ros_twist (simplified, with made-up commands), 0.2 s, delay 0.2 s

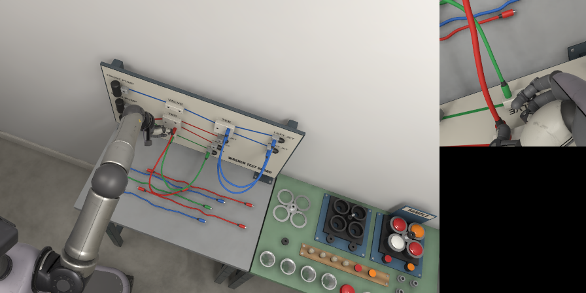R 604 -315 208, 26 -85 -46, 10 50 -86, 13, tips 14 21 90, 14 57 91, 5 37 63, -8 34 55. Base. Camera -23 -455 1443, 45 -3 -89, 15 -98 11

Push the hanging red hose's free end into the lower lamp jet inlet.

twist: {linear: {x: -0.197, y: -0.093, z: 0.055}, angular: {x: 0.33, y: -0.62, z: -0.66}}
gripper: {position: 0.014}
thumb: {thumb_x: 0.000, thumb_y: 0.000, thumb_z: 0.000}
index: {index_x: 0.000, index_y: 0.000, index_z: 0.000}
middle: {middle_x: 0.000, middle_y: 0.000, middle_z: 0.000}
ring: {ring_x: 0.000, ring_y: 0.000, ring_z: 0.000}
cmd_vel: {linear: {x: 0.000, y: 0.000}, angular: {z: 0.00}}
